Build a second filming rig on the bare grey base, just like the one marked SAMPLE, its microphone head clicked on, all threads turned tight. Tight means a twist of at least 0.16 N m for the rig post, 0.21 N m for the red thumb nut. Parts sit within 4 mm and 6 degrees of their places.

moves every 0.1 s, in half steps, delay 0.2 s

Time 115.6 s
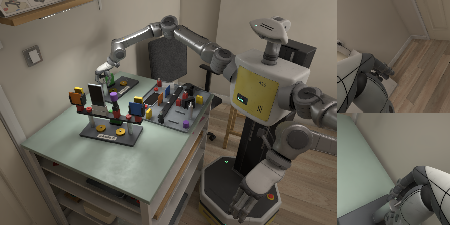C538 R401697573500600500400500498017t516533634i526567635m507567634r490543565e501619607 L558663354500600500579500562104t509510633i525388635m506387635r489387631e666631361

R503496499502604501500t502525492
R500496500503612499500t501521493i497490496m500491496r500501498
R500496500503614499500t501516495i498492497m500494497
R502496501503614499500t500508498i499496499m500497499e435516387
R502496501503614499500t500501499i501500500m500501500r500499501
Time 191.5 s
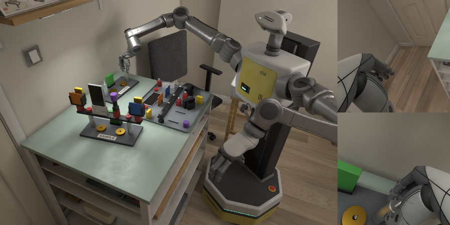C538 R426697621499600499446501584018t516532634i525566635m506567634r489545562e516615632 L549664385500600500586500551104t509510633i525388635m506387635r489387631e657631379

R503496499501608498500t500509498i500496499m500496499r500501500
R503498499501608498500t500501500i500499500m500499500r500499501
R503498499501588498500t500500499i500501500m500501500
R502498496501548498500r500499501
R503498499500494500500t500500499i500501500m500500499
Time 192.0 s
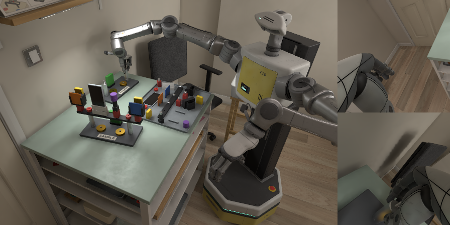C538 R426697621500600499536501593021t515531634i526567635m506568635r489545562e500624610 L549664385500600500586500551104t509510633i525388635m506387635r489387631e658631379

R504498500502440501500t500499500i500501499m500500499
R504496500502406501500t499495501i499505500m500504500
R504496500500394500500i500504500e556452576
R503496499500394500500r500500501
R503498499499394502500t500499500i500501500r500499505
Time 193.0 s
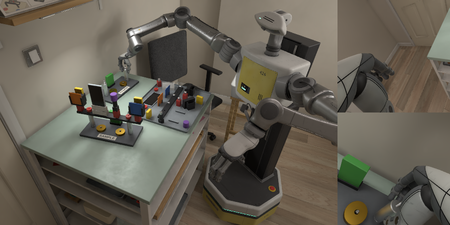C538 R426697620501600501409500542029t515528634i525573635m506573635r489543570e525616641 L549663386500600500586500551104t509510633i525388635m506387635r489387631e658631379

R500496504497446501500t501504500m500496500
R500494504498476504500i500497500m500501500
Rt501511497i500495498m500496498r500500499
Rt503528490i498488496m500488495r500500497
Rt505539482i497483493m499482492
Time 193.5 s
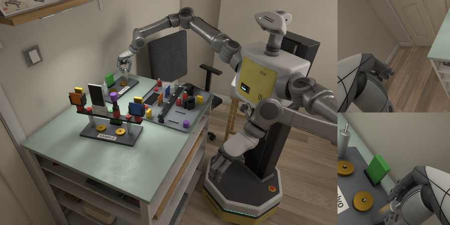C538 R426697621500600500400500502021t515531634i525567635m506569635r489544571e529618646 L549663385500600500586500551104t509510633i525388635m506387635r489387631e658631379

R502498501498524499500t504537483m499484493r500500497
R502498501498556499500t504536484i498483494r500500497
R500496500501578498500t503533486i498484494r500500497e466482463
R499496502503594499500t503531487m501486494r500500497
R499496502503604499500t502527490i498487496m501488496r500501497
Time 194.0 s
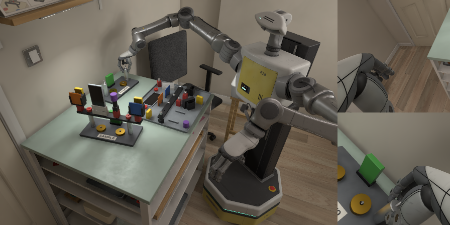C538 R426697621500600499406501535017t516534634i526566635m505567634r489544566e526617643 L549663385500600500586500551104t509510633i525388635m506387635r489387631e658631379

R502496501502608501500t502523492i498489497m500490497r500501497
R502496501503610499500t501521493i498491497m499491497r500501497e425502409
R502496501501610498500t501517495i498493498m500492497
R502496501501610498500t500512496i499495498m500495498
R504498502501610498500t500505499i500498500m500498500r500500501
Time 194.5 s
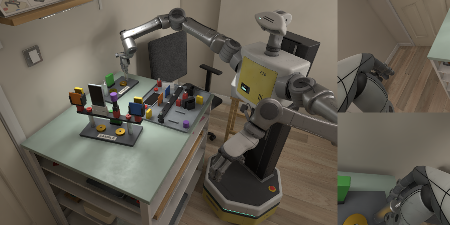C538 R426697621500600499476501597018t516533634i526566635m506567635r489545562e510616624 L549664385500600500586500551104t509510633i525388635m506387635r489387631e658631379

R503498499503602499500t500501500i500501500m500501500
R504498497503564499500t500501500i500501500
R504498497500514500500t500500499i500501500m500501500
R504498500500458500500i500501500
R504496500500416500500t500497500i500503500m500502500e539446558
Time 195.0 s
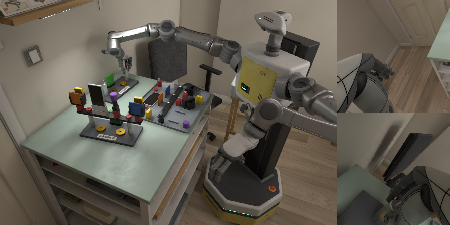C538 R425697621500600500540500591021t515531634i526567635m507570635r489545562e499625609 L549664385500600500586500551104t509510633i525388635m506387635r489387631e658631379

R504496500500398500500t499495500i500506500m500506500r500499503
R504496500500394500500r500499505
R503498499500392500500t500498500m500502500r500499506
R503498499499392502500r500499505
R502496501497392501500t500501500
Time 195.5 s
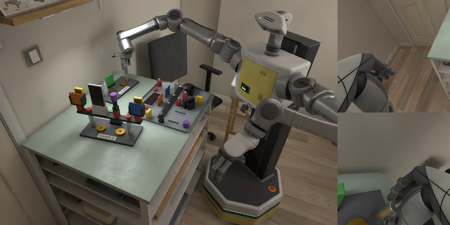C538 R426697621501600501455500589032t515526634i526573635m507575635r489544567e513615628 L549664385500600500586500551104t509510633i525388635m506387635r489387631e658631379

R504496502497394501500t500502500i499498500m500499500r500500502
R504498502497404501500t501504500i499495500m500495500
R502498501499414502500i500495500
R499496502498432504500t501503500i500495500m500495500
R498494504498462504500t500503500m501500500
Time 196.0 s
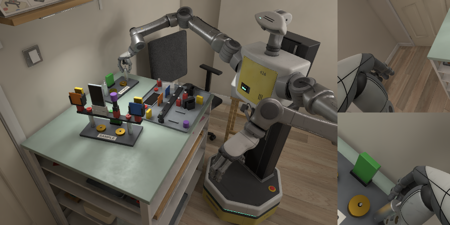C538 R426698620501600501402501518024t515530634i525569635m507571635r489543571e527617644 L549663385500600500586500551104t509510633i525388635m506387635r489387631e658631379

Rm500501500
Rt501512497i499494498m500494498r500500499
Rt503529489i498486495m499485494r500500497
Rt505540482i497481492m499480491
R502496501498512499500t504537484i497483493m499484492r500500497
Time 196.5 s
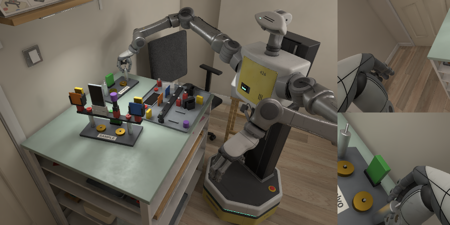C538 R426697621500600500400500501018t516532634i525566635m507567635r489543570e529618646 L549664385500600500586500551104t509510633i525388635m506387635r489387631e658631379

R503498499498542499500t504535485m499484493r500500497
R503498499500568500500t503531487i497485494m499486493r500500497e473482469
R502496501502586501500t502527490i498487495m500488495r500500497
R502496501503600499500t502523492i499489496m500489496r500501497
R502496501501608498500t501520494i499489497m500490497r500501497
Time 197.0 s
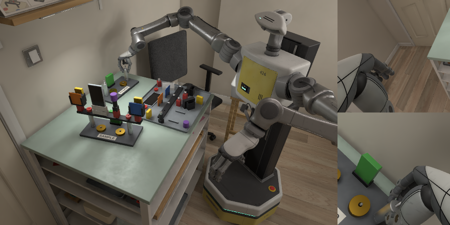C538 R426697621500600499410500543017t516533634i525566635m506567634r489544565e525616641 L549664385500600500586500551104t509510633i525388635m506387635r489387631e658631379

R502496501503610499500t501518494i498491497m500491496
R503496499503610499500t501516495i498492498m500492497r500501498
R503498499501610498500t500513496i499495498m500495498
R503496499501610498500t500506498i500497499m500497499e429536397
R503496499501608498500t500501500i500499500m499500500r500499501
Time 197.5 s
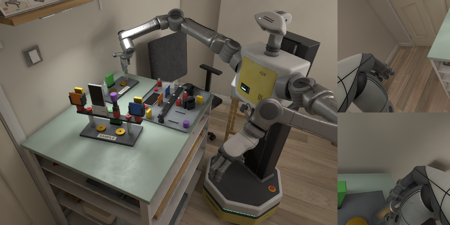C538 R426697621500600499487501599018t515532634i526565635m507567635r489545561e508617622 L549664385500600500586500551104t509510633i525388635m506387635r489387631e658631379

R504498497503580499500t500500501i500501500m500501500
Rt500499500
R504498497500480500500i500501500m500500499
R503496499500430500500i500501500m500501500
R504496500500402500500t499496500i500506500m500505500r500500501
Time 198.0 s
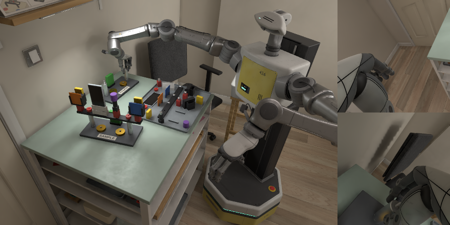C538 R425697621500600500534500594022t515530634i526567635m507569635r489544562e500623609 L549664385500600500586500551104t509510633i525388635m506387635r489387631e658631379

R504496500500394500500t500497500m500506500r500499505
R503498499499394502500i499505500m500504500r500499506
R501498498499394502500m500501500r500499506
R503498499497394501500t500501500r500500504
R504496502498394499500r500500503
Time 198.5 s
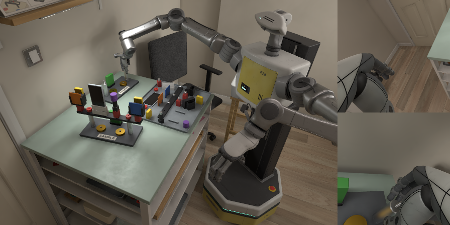C538 R426697621500600500444500583031t515527634i525573635m507574635r489543568e515615631 L549663385500600500586500551104t509510633i525388635m506387635r489387631e658631379

R504496502497400501500t501504500i500497500m500497500
R504498502497408501500t501504500i500496500m500496500
R501498503499422502500t501504500i500496500m500496500
R500496504498452504500t501503500i500496500m500495500
R500496504498482504500t500503500i500497500m500501500
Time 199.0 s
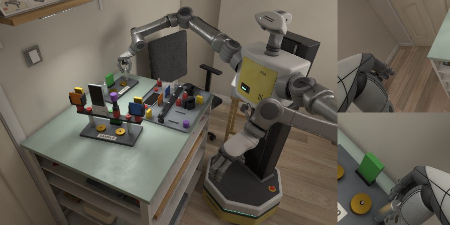C538 R426698620501600501400501510023t515531634i525570635m507571635r489543571e528618645 L549663385500600500586500551104t509510633i525388635m506387635r489387631e658631379

Rt501515495i499494498m500494497r500501499
Rt503532488i498486495m499486494r500500497
Rt505541480i497481492m499481491r500500497
R500496500498506499500t505539481m499483492r500500497
R502496501498532499500t504538482r500500497
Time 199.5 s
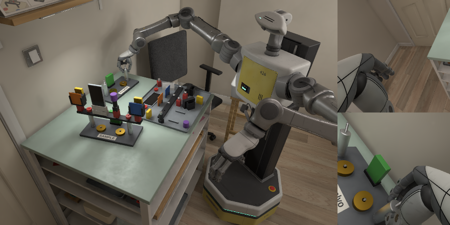C538 R426698621500600500400500502017t516534634i525566635m507567634r489543568e529618646 L549663385500600500586500551104t509510633i525388635m506387635r489387631e657631379

R500496500500562500500t504536484i498482493m499484493r500500497
R500496500500582500500t503531487i498484494m499486494r500500497
R500496500500596500500t502528489i498487495m499488495r500501497
R500496500503606499500t502523491i498489496m499489496r500501497e436490430
R500496500503610499500t501521493i498490497m500491497
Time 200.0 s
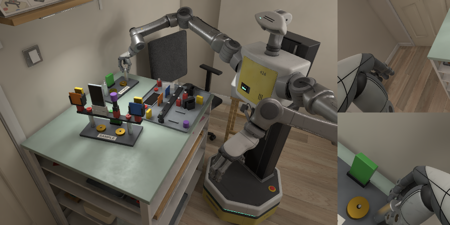C538 R426698621500600498416501554017t516534634i526566635m507567634r489544564e523617640 L549663385500600500586500551104t509510633i525388635m506387635r489387631e657631379

R500496500503610499500t501519494i498491497m500492497r500501498
R502496501503610499500t501519494
R502496501503610499500t501512497i499495499m500495499
R502496501503610499500t500503500i500499500m500499500r500499501
R503496499501594498500t500501500i500501500m500501500
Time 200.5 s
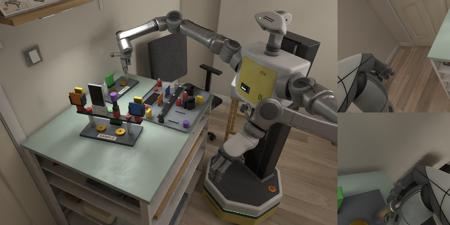C538 R426697621500600499500501600019t516532634i525566635m507567634r489545561e506620619 L549664385500600500586500551104t509510633i525388635m506387635r489387631e658631379

R504498497500552500500t500500499
R505498498502500501500t500500499i500501499m500501499
R504498500502446501500i500501500e525462534
R504496500500410500500t499496500i500504500m500504500
R504496500500396500500
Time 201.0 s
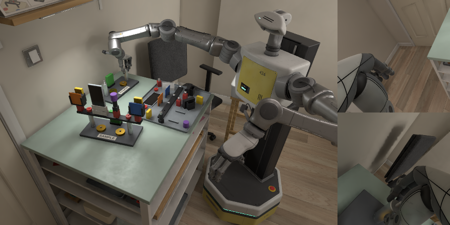C538 R425698621500600500524500597022t515531634i525569635m507570634r489544562e502623613 L549664385500600500586500551104t509510633i525388635m506387635r489387631e658631379

R503496499500392500500
R502496501500392500500r500499504
R502496501499394502500i500501500r500499506
R502498501497394501500r500499506
R504498502497398501500t500502501i500499501m500499501r500500506
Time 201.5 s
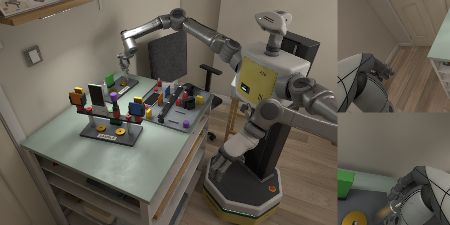C538 R426697621501600501433500574030t515527634i525572635m507574635r489543566e518616635 L549663385500600500586500551104t509510633i525388635m506387635r489387631e658631379

R504496502497408501500t501504501i500497501m500496501
R502496501497416501500t501505500i500496500
R500496504498442504500t501506500i500495500m500495500
R498494504498474504500t501506498i500497499m500497498
Rt502519494i499491497m500492496r500501497
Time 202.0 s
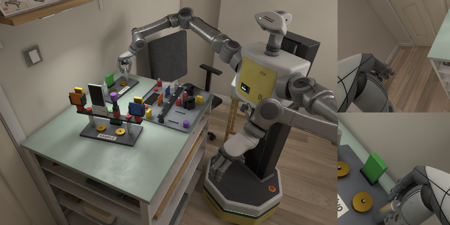C538 R426698621501600501400501505022t515531635i525569635m507570636r489543571e529619646 L549663386500600500586500551104t509510633i525388635m506387635r489387631e658631379

R502496501t504532487i498486495m499487494r500500497
Rt504535485i498486495m499486494r500500497
R502496501499520502500t504535485i497485495m499485494r500500497
R502496501500552500500t504534485m500486494r500500497e480484478
R500496500500576500500t503530488i498486495m500487495r500500497
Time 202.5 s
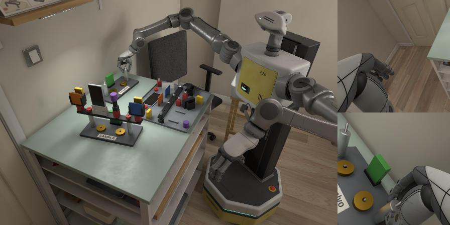C538 R426698621500600500400500507017t516534634i526566635m506567634r489544568e529619646 L549663385500600500586500551104t509510633i525388635m506387635r489387631e657631379

R498496499500592500500t502527489i498486495m500488495r500500497
R500496500501604498500t502524491i498488496m500490496r500501497
R499496502503610499500t501521493i498490497m500492497r500501497
R499496502503612499500t501519493i498491497
R502496501503610499500t501519494i499492498m500494498r500501498
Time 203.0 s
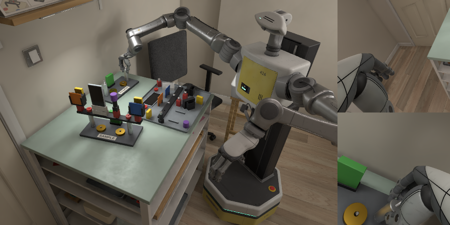C538 R426698621500600499438501579018t516533634i525566635m506568634r489544563e517616634 L549664385500600500586500551104t509510633i525388635m506387635r489387631e657631379

R502496501503610499500t501515495i499494498m500495498
R502496501503610499500t500506499i500498500m500498500r500500501
R503496499501604498500t500501500i499500500m500500499
R503496499500568500500t500500499i500501500m500501500
R504498500502522501500t500500499
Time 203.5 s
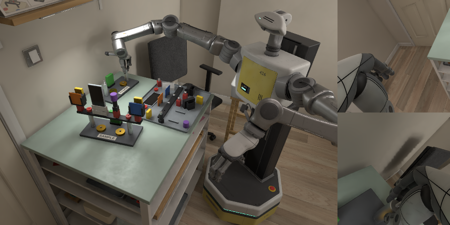C538 R426697621500600499531501595020t515532634i526567635m506569635r489545562e501624612 L549664385500600500586500551104t509510633i525388635m506387635r489387631e658631379

R504496500502466501500t500499500i500501500m500501500e514472517
R504496500500420500500t500498500i500503500m500502500
R504496500500398500500t499495500i500505500m500505500r500499502
R504496500500394500500t499496500m500504500r500499505
R503498499500392500500t500498500i500503500m500502500r500499506
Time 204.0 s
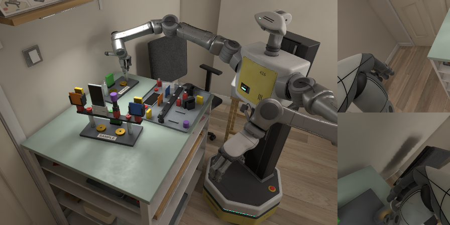C538 R426697621500600500495500600026t515529634i526571635m506572635r489545563e506618620 L550663385500600500586500551104t509510633i525388635m506387635r489387631e658631379

R502498501500392500500r500500506
R502496501499392502500r500500504
R502496501499394502500t500501500i500499500
R504496500497404501500t501504500i500496500m500496500r500500501
R504498502497414501500i500496500
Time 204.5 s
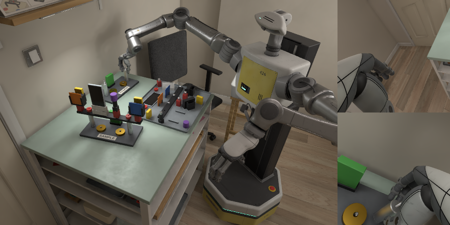C538 R426698620501600501413500550031t515527634i526573635m506574635r489544571e523616640 L549663385500600500586500551104t509510633i525388635m506387635r489387631e658631379

R501496503496428503500i500495500m500496500
R498494504498460504500t500503500m500496500
R500494504498486504500m500501500
R502496501499498502500t500502500m501500500
Rt502520494i498491497m500492497r500500498
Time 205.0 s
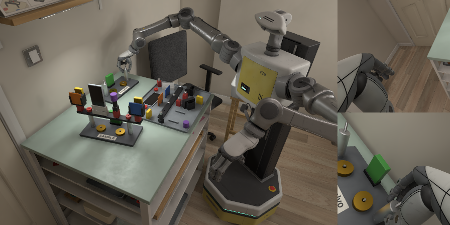C538 R426698621500600500400500501022t515530634i526568635m506569635r489544571e529619646 L549663385500600500586500551104t509510633i525388635m506387635r489387631e658631379

Rt504535485i497482493m499483492r500500497
R502498501498510499500t505541480i497479491m499481491r500500497
R503498499498538499500t504538482i497481492m499484492r500500497
R501496498500566500500t504537483m499483493r500500497e474484472
R500496500502584501500t503533485i496483493m499484493r500500497
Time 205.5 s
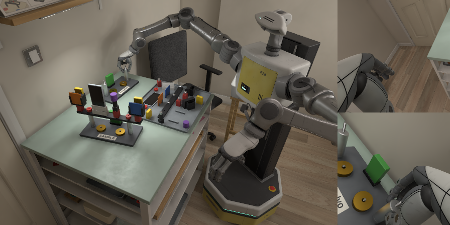C538 R426698621500600499401500513016t516534633i527565635m507567634r489544568e528618646 L549663385500600500586500551104t509510633i525388635m506387635r489387631e658631379

R500496500503598499500t503530488i497484494m500486494r500500497
R500496500501608498500t502525491i498487496m500489496r500501497
R500496500502610501500t501522493i498489497m500491497r500501497
R502496501503610499500t501519494i498491497m500492497e426506407
R502498501501608498500t500516495i498493498m500494498r500501498
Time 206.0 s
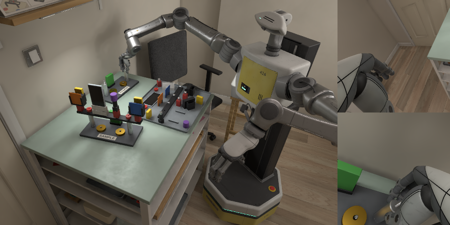C538 R426697621499600499448501585017t516533634i526565635m506567634r489545563e515616632 L549664385500600500586500551104t509510633i525388635m506387635r489387631e657631379

R502498501501608498500t500508498i499496499m500497499r500501500
R503496499503608499500t500501500i501500500m499500500r500500501
R504498497501586498500t500500499
R504498497501542498500i500501500m500501500
R504498500500488500500t500499500i499501500
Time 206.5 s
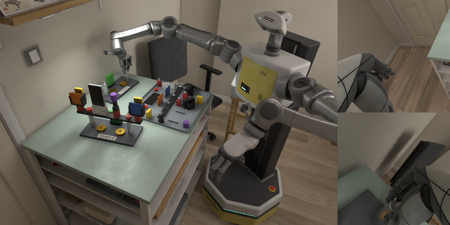C538 R425697621500600500537500593020t515531634i527566635m506569635r489545562e500625610 L549664385500600500586500551104t509510633i525388635m506387635r489387631e658631379

R504498500500434500500i499502499m500501499
R504496500500404500500t499495500i500505499m500504499
R503496499500396500500t499495500i500506500m500506500r500499504e556458576
R503498499499392502500t500497500r500499506
R503498499499392502500i499502501m501501501r500499506
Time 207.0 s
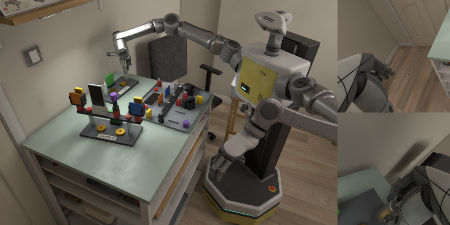C538 R426697621501600500482500598029t515527634i526571635m506573634r490545563e508617622 L550663385500600500586500551104t509510633i525388635m506387635r489387631e658631379

R502496501499394502500t500501500r500499505
R502496501499394502500
R504498502497398501500t501503500i500497500m500498500r500500502
R504498500497410501500t501504500i500494500m500495500
R502496501499420502500
